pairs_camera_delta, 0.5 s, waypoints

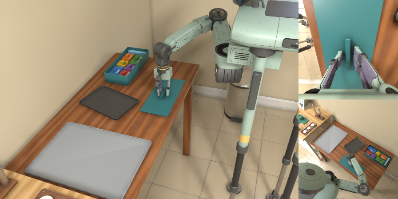R 77 -41 1614, 6 80 60, -93 -17 32, 30. Base. Camera 961, -5 -80 -60

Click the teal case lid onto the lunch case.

position x=+0 y=+1 z=+1 grip=-29
